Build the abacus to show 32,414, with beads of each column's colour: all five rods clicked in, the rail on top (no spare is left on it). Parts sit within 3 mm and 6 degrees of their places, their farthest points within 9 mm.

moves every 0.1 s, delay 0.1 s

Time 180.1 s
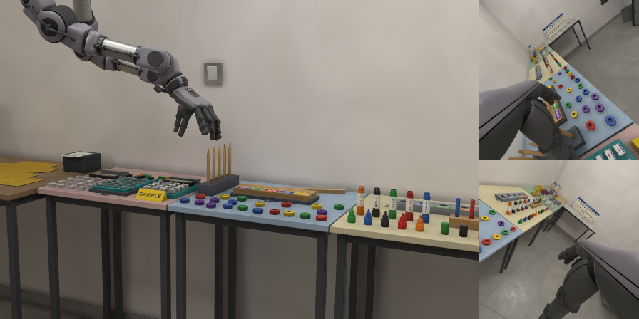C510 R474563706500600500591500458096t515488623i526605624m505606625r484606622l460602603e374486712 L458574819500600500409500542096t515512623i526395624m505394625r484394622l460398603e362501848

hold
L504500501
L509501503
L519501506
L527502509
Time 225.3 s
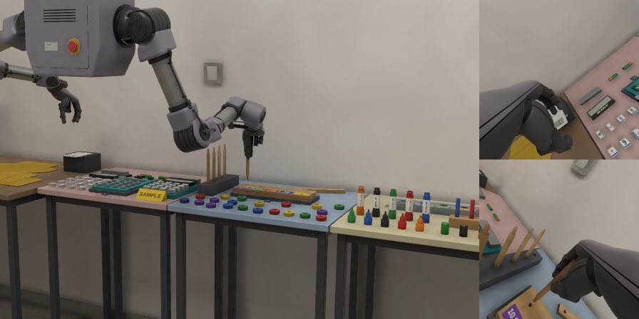C510 R511597831500597524499476597004t515536624i521557626m505553624r488543556l472540551e467567731 L330574892500600500453500411048t515485624i523422625m505422625r489460566l473462559e262508813

L500500501500500500500
hold
hold
hold
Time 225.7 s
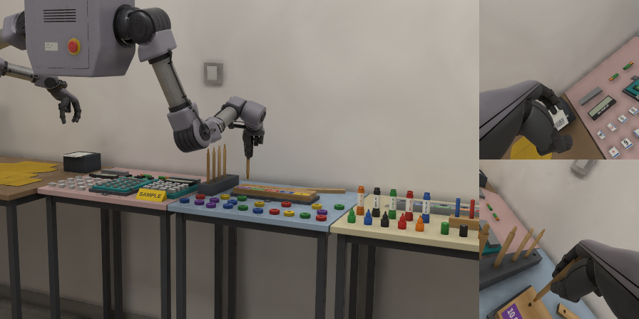C510 R511597831500597524499476597004t515536624i521557626m505553624r488543556l472540551e467567731 L331574893500600500453500412048t515485624i523422625m505422625r489460566l473462559e263509813

hold
hold
R501505501
R501509501
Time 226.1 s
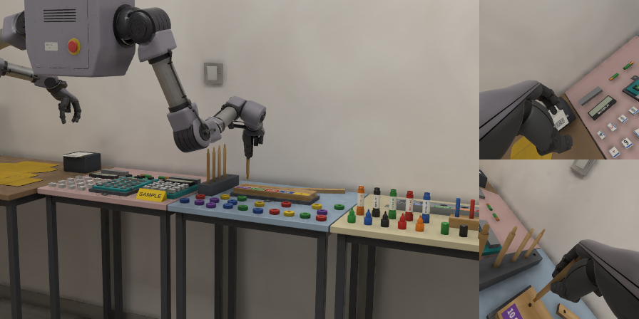C510 R511598831500597523499477597004t515536624i521557626m505553624r488543556l472540551e467567731 L330574893500600500453500412048t515485624i523422625m505422625r489460566l473462559e263510813

R500512501
R500514500
R500513500
R500511500
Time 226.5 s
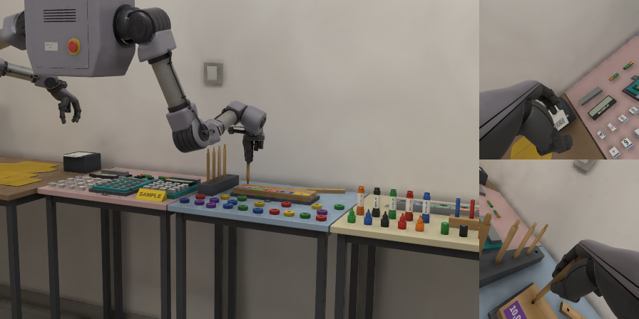C510 R511603831500597524499476597004t515536624i521557626m505553624r488543556l472540551e466567731 L330574893500600500453500411048t515485624i523422625m505422625r489460566l473462559e263510813

R500508500
R500506500
R500503500
hold
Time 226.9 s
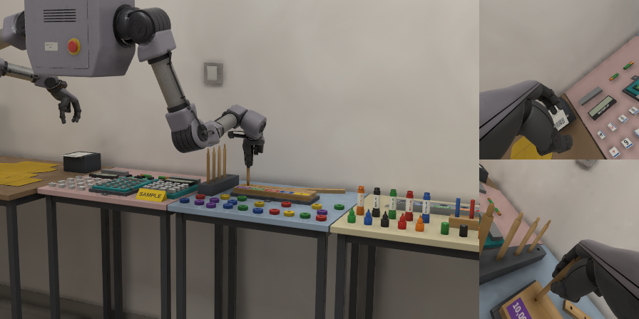C510 R511606831500597524499476597004t515536624i521557626m505553624r488543556l472540551e465567732 L330574893500600500453500411048t515485624i523422625m505422625r489460566l473462559e263510813

hold
R500505500
R500511500
R499514499
R499515497
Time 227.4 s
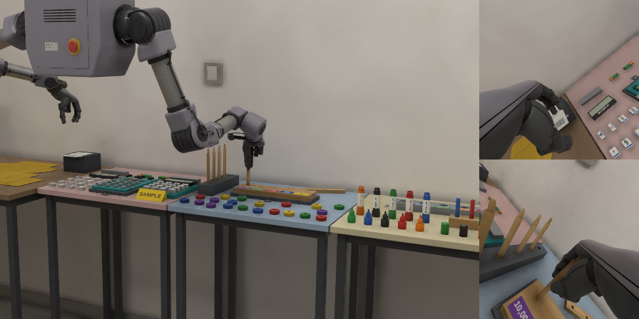C510 R511608831500597524499476597003t515537624i521557626m505553624r488543556l472540551e465568732 L330574893500600500453500411048t515485624i523422625m505422625r489460566l473462559e263510813

R497519495
R496520494 L499500499
Rt501510497i499493498m500497499
R497518496
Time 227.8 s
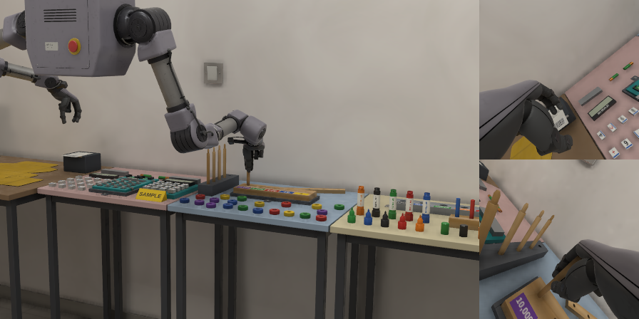C510 R511610831501597526499474597003t515538624i521558626m505553624r488543556l472540551e464568730 L331574893500600500453500412048t515485624i523422625m505422625r489460566l473462559e262509813

hold
hold
R497512498
R498506499
R499501501
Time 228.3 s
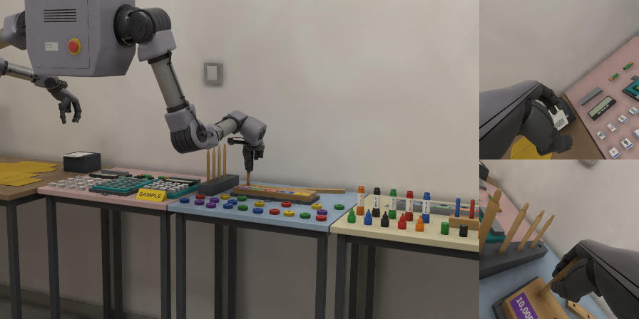C510 R511610831501597525499475597002t514538624i521559626m505552624r488543556l472540551e464568731 L331574893500600500453500411048t515485624i523422625m505422625r489460566l473462559e262509813

R499497502
R499496503
hold
R500497501
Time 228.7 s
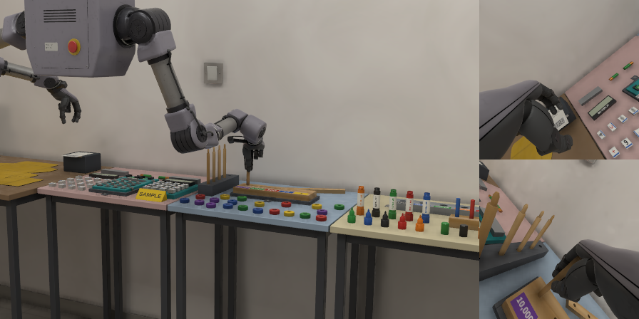C510 R511610831500597524499476597002t514538624i521559626m505552625r488543556l472540551e465568732 L331574893500600500453500411048t515485624i523422625m505422625r489460566l473462559e262508813

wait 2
R500499501
R500500501t501507498i499494498
R500501501t500502499i500498499m500499499
Rt500499500i500501500m500501500
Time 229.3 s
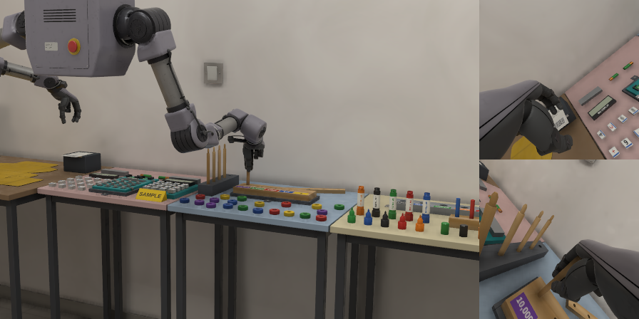C510 R511610831500597524499476597003t514538624i521559626m505552625r488543556l472540551e465568732 L330574893500600500453500412048t515485624i523422625m505422625r489460566l473462559e262508813

hold
R500499500i500501500m500502500
R499494500t500499500i500501500
R500486500t500497500i500503500m500504500
R500473500t500492500i501506500m500509500r500499503l500499502
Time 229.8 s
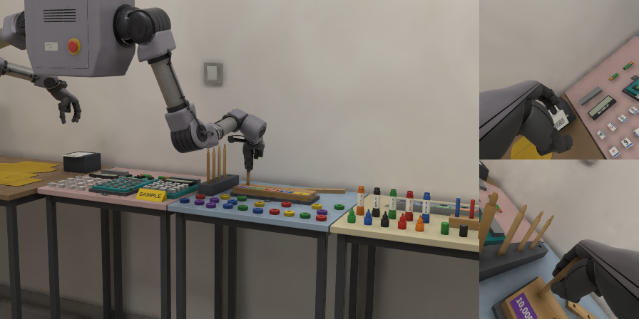C510 R511608831500597524499476597007t514535624i522561626m505555625r488543556l472540551e465567732 L330574893500600500453500411048t515485624i523422625m505422625r489460566l473462559e262508813

R500462500t501489500i501507499m500514500r500498506l501498505
R500456500t501490500i501507499m500512500r500497507l501498506
R500458500t501495500i500504499r500499506l500499505
R500468500r500500504l500500504
